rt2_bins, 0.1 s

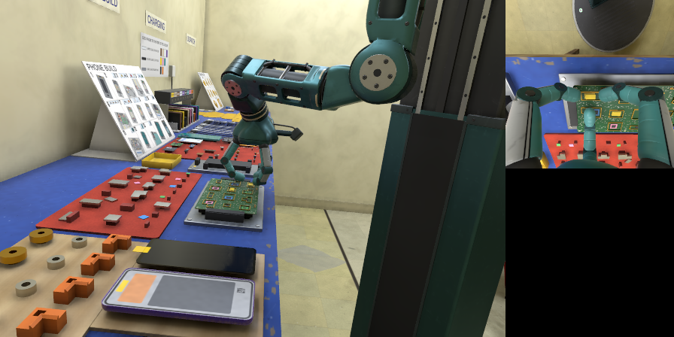R 180 -245 30, 0 0 -100, 81 59 0, 30, tips 0 -23 136, 21 12 136, -20 11 137. Base. Camera 474 457 262, -38 -89 -25, -93 37 9

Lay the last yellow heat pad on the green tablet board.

0 129 128 128 128 128 128 203 128 128 128 128 128 128 128 128 128 128 128 128
